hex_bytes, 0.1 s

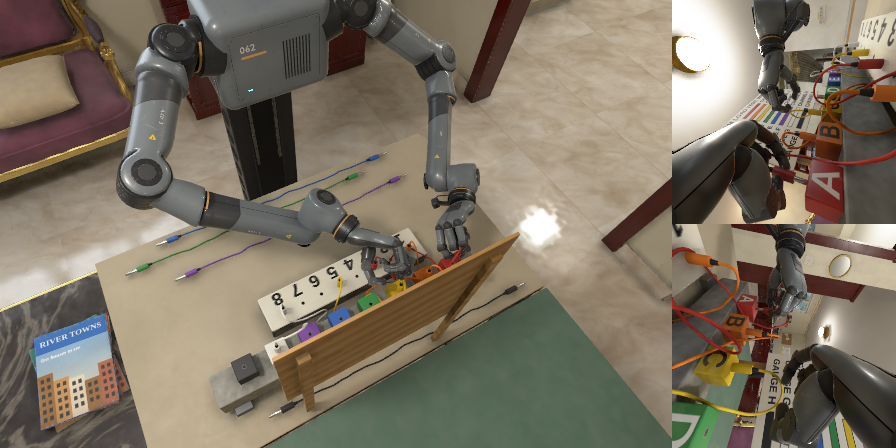R 147 848 369, 29 42 -86, 94 -28 19, 13, tips 17 26 108, 26 67 109, 6 44 75, -13 41 67. L 304 895 452, 19 39 -90, 66 63 41, 0, tips 8 -36 107, 24 -53 111, 6 -45 63, -14 -43 56. Base. Camera 1896, 3 86 52, 100 -3 0

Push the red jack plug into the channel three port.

800800800800800800DD08008008008008008008008008008008008008118187FF800800800FFF8087E27EF8008147E8800800800800800800800800800
